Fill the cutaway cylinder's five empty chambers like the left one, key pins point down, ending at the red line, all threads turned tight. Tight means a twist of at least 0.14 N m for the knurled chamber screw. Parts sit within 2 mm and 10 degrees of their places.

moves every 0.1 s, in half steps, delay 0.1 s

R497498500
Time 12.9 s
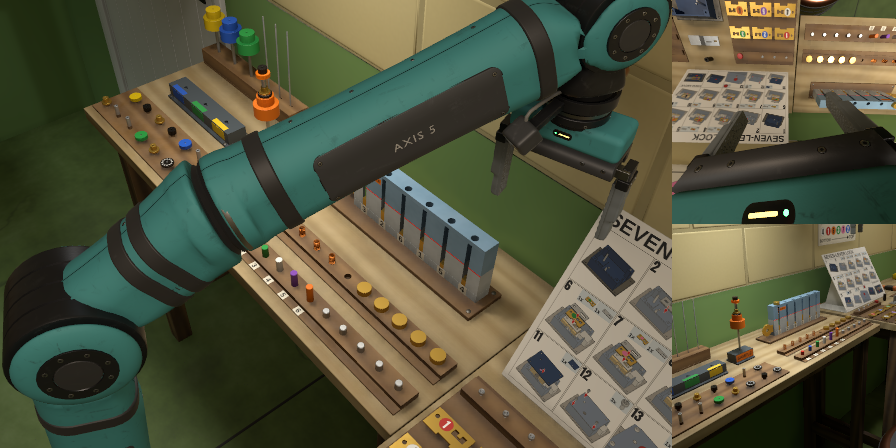C544 R556632389500600500420500560110

E490506
E464520
E431539
E404555
E393562
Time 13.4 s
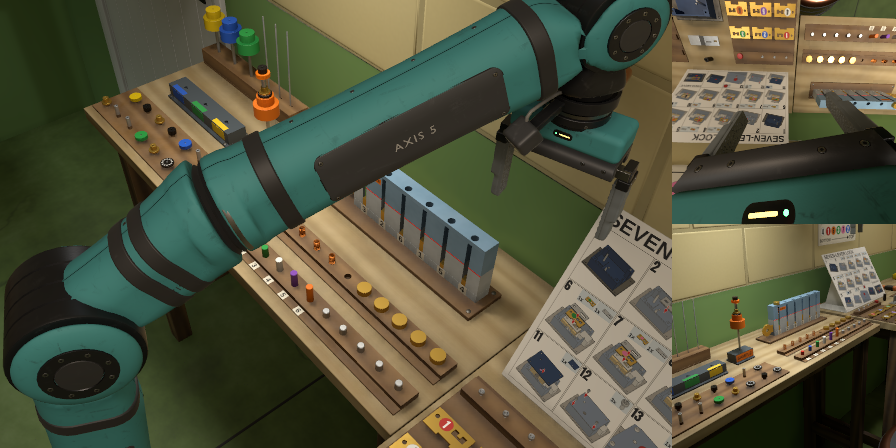C544 R556632389500600500420500560110

E404556
E433539
hold
hold
hold
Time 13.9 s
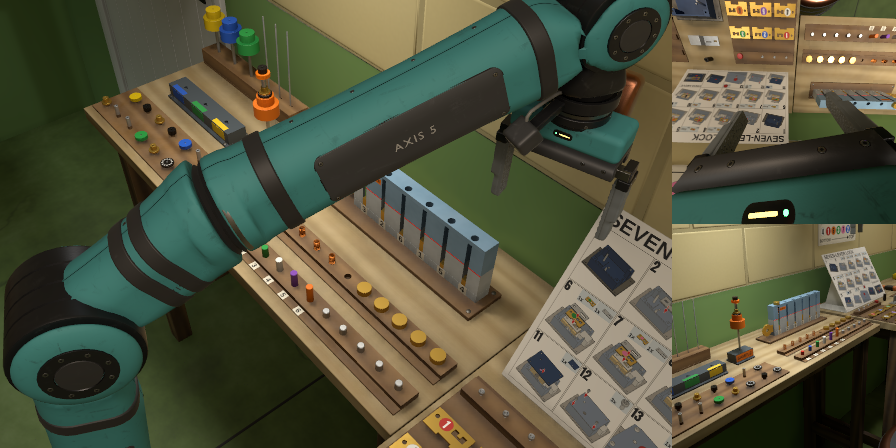C544 R556632389500600500420500560110

hold
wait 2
R483502510500488500460
R465510523500476500460
R442522542500464500460
R424530556500460500460
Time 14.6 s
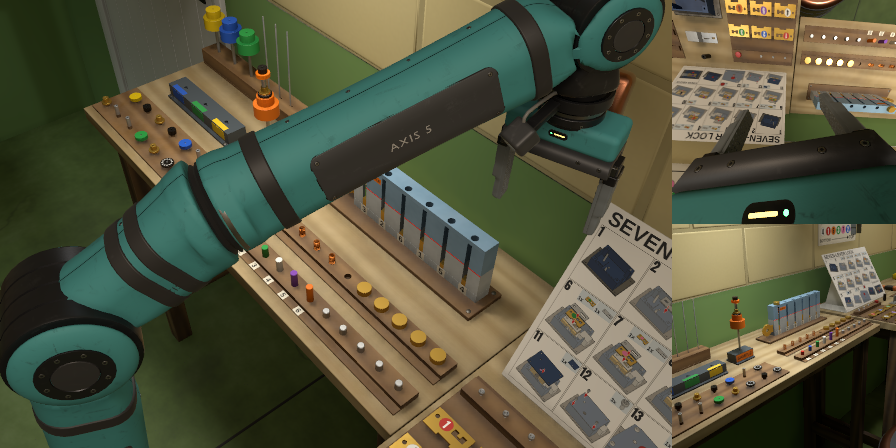C544 R551634393500600500413500549070

R414536567502454499460
R406538572502450499460
R403542575502446499460
R400542576500444500481
R402542578500440500500
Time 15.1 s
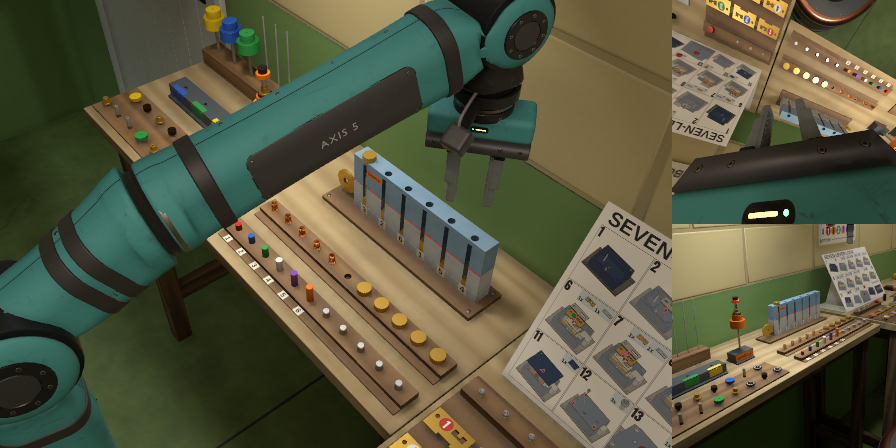C544 R530644409501600499401501512024

R402542576500438502500
R401542576502436502500
R401542576502434502500
R403542575502432500500
R404546576502430501500
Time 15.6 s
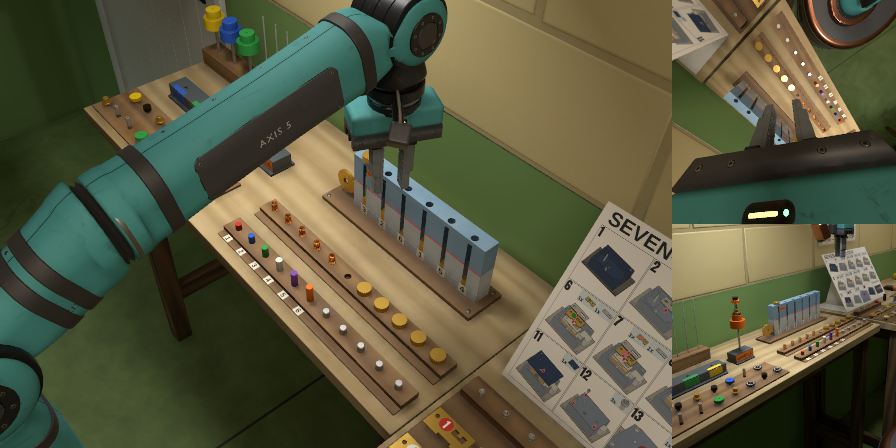C544 R508654427501600499408500461024

R403548574502430501500
R403548574502432501500
R405550574502432501500
R408554573500432503500
R408558572500434503500
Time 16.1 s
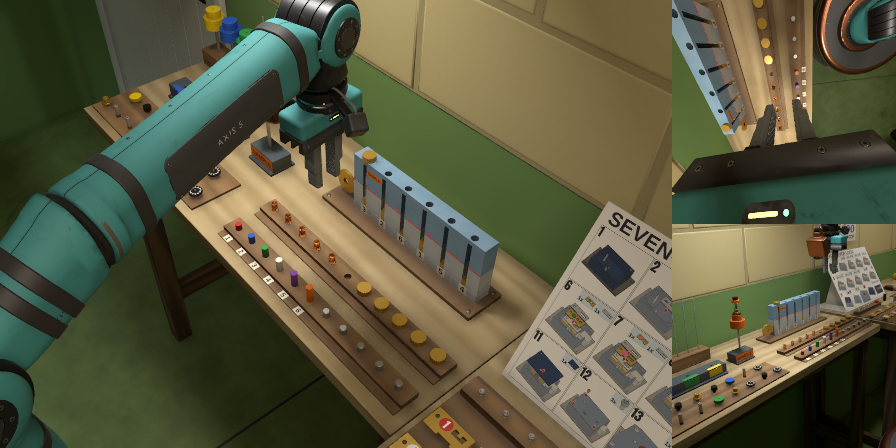C544 R487666444501600500442500419024

R411562571501436502500
R413568570501438502500
R415574566501440502500
R421582562501442502500
R428590555502446502500
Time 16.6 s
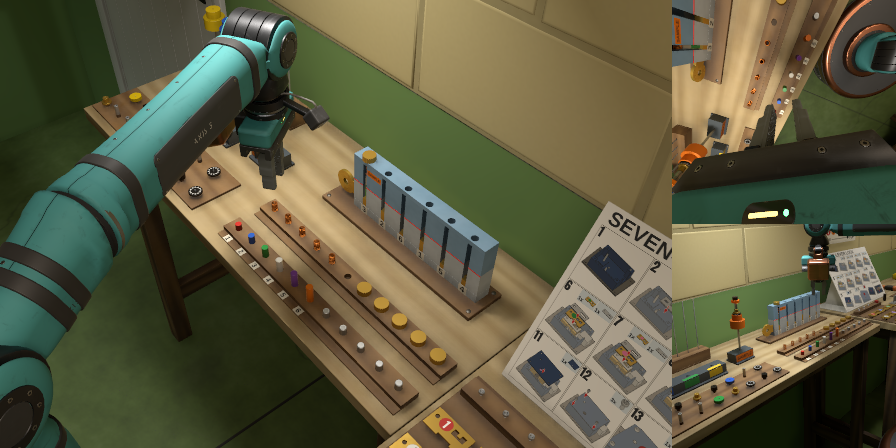C544 R467682460501600499487499401024

R442600546502450502500
R455610534502454502500
R475608519500460502500
R489596507500466502500
R498572500500478500500
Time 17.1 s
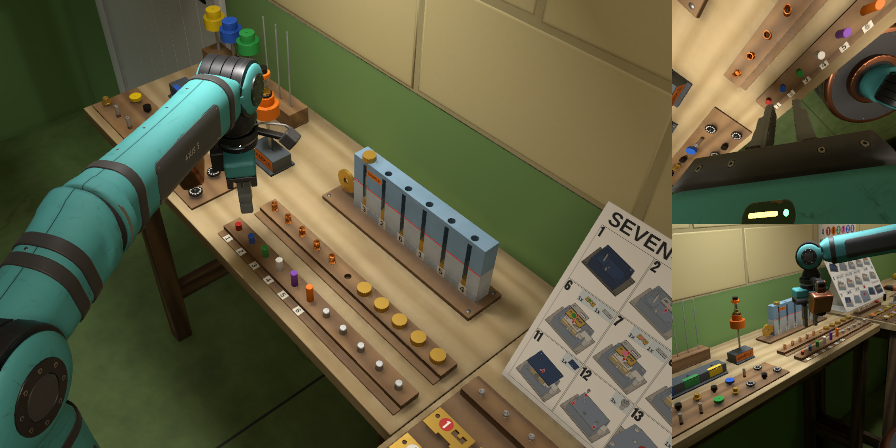C544 R458706467500600499522499402024

R498550498502490500500
R499528498
R500516500
hold
hold
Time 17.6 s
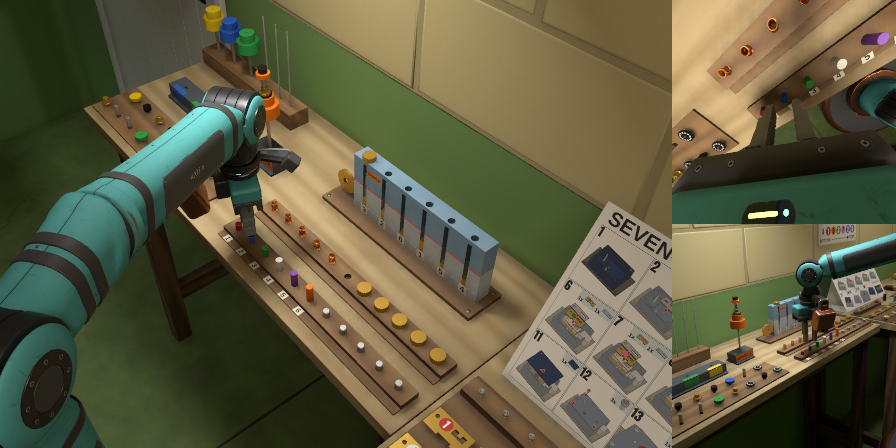C544 R458714467500600500526500404024

hold
hold
hold
R499496496
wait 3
R501508498
R503518497
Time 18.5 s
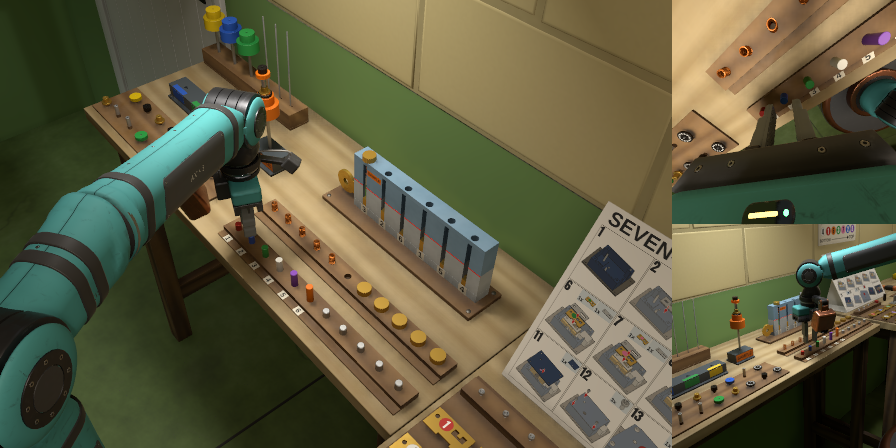C544 R458714467500600500526500404024

R503528497
R503526497
R501520496
R501512498
hold
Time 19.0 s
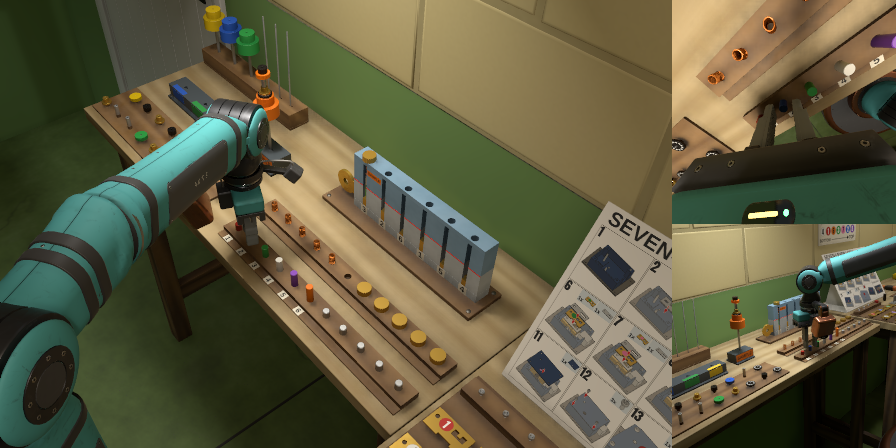C544 R459719467500600500526500404024

hold
hold
R501498498500500500483
hold
hold
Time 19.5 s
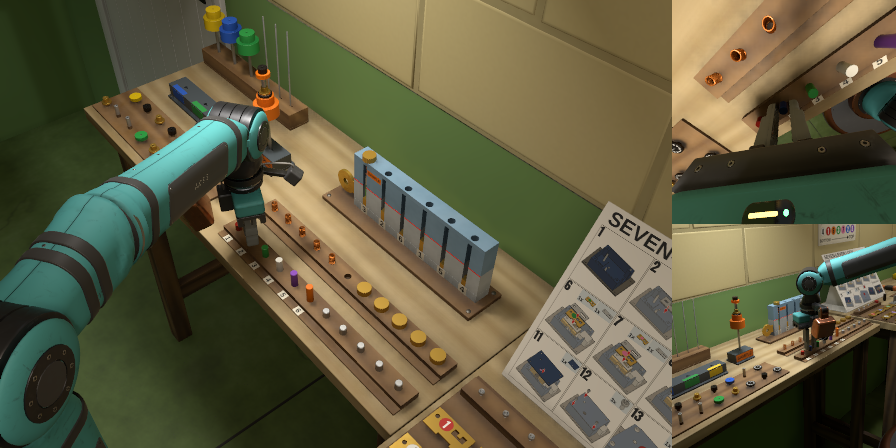C544 R459720467500600500526500404011

R499498496
R499488496
R499472498
R501446498500500500504
R504422499
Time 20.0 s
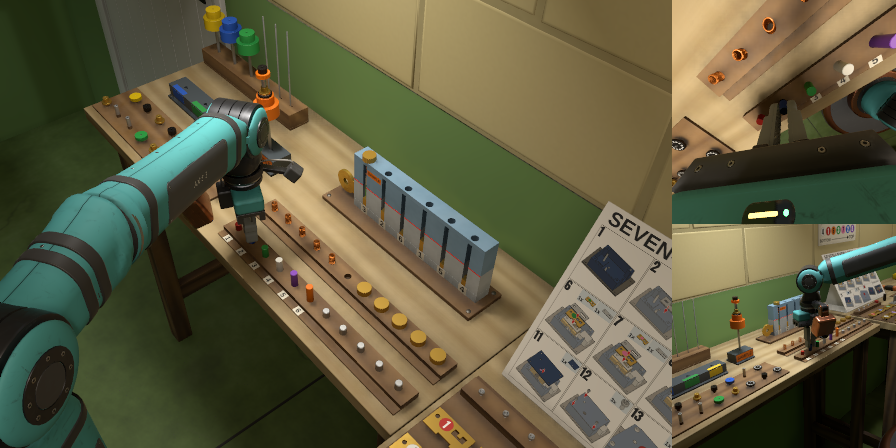C544 R459714467500600500526500404011

R512402501
R524390502
R542390505
R562398509
R582416512
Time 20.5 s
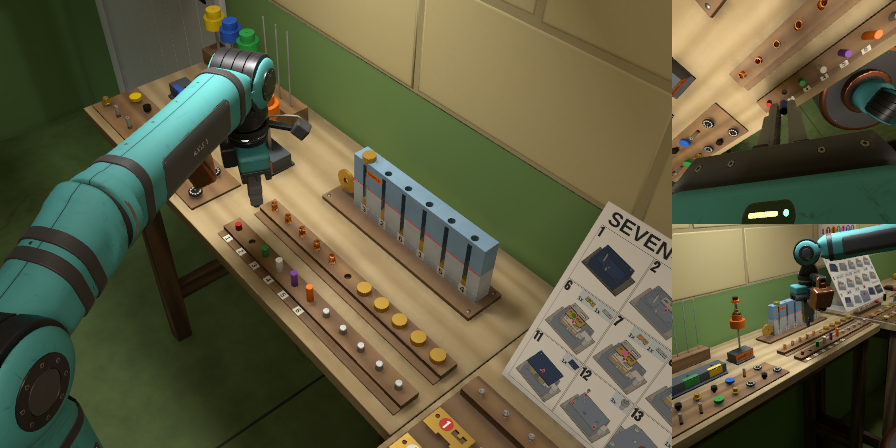C544 R466693468499600500526500404011

R599436517
R611456518
R617474520
R619486518
R621494519
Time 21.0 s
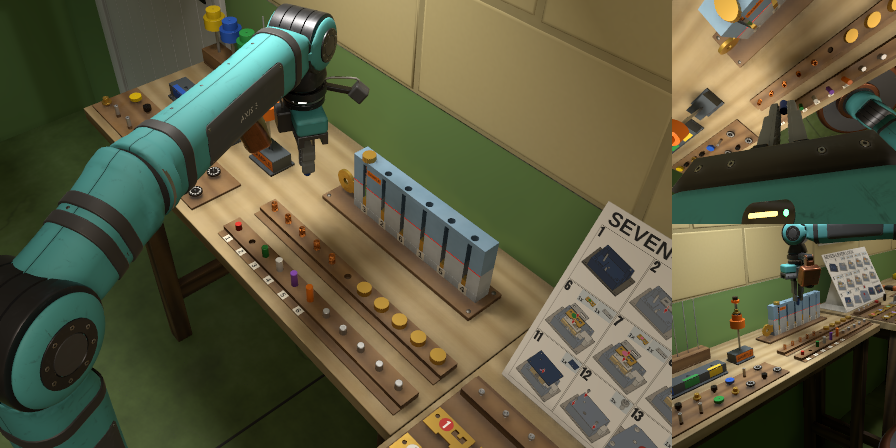C544 R490683472499600500526500404011

R619498518
R615500519
R603504516
R586510513
R558514508
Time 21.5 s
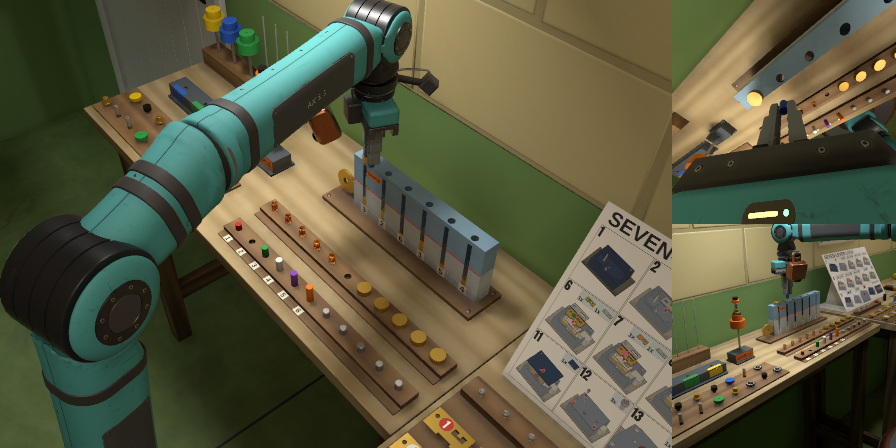C544 R517684477499600500526500404011

R528516504
R508514500
R498510499
hold
hold
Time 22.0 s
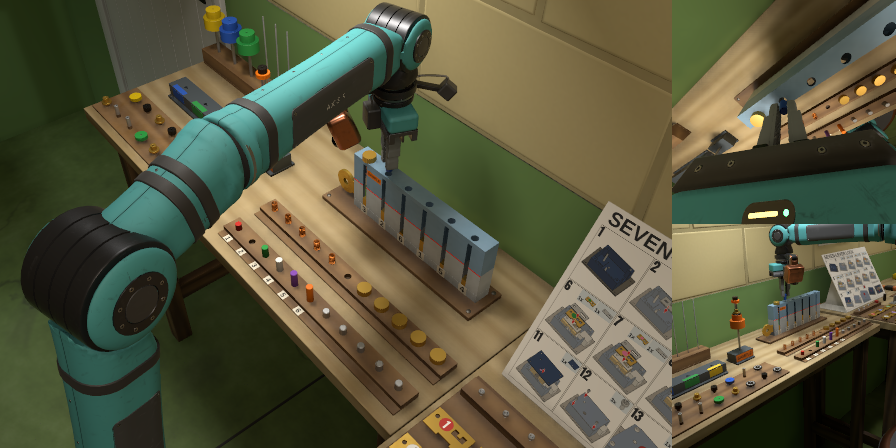C544 R519687477500600500526500404011

hold
R499500498
R498504499
R498514499
R498522499
R500522500
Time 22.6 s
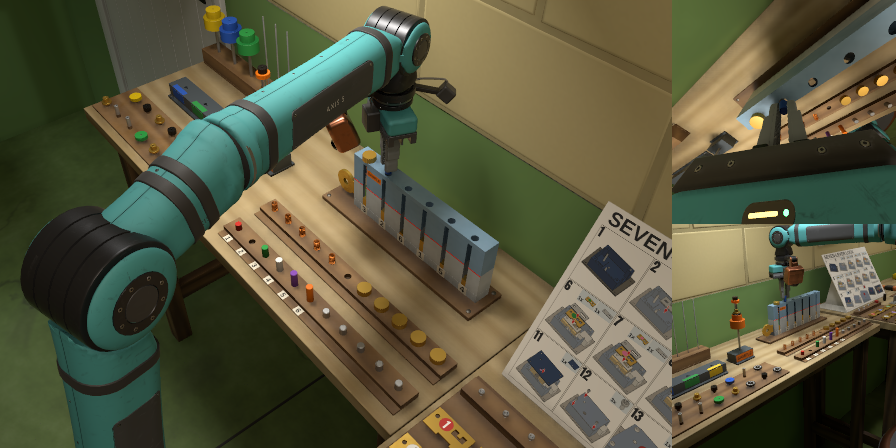C544 R519690477500600500526500404011

R501516498
hold
R499502498
hold
hold
R499498498500500500513
